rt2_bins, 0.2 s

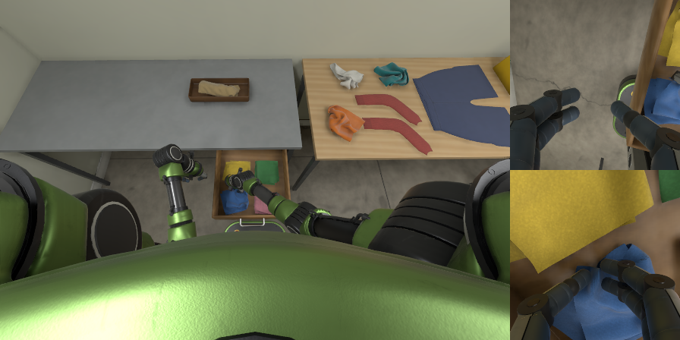R 370 104 693, -1 -4 -100, -35 -93 4, 10, tips 0 -13 147, 12 15 147, -12 14 146. L 364 285 892, 0 24 -97, 2 -97 -24, 34, tips 0 26 146, 12 -25 146, -12 -25 147. Base. Head 0 69. Camera 87 1 1712, 36 0 -93, 0 -100 0

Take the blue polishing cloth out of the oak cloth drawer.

0 128 127 128 128 128 128 255 128 124 128 128 126 128 128 126 128 128 128 128 128 128 128 185 128 128 128 128 128 128 128 128 128 128 128 128 128 128
